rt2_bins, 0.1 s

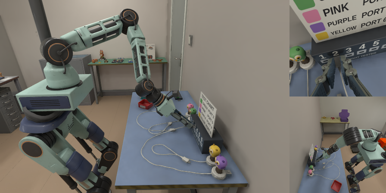R 597 -23 56, 74 -1 -68, 0 -100 1, 15. Camera 399 -657 497, -1 91 -42, 100 0 -3

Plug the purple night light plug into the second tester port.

0 128 128 128 128 128 128 209
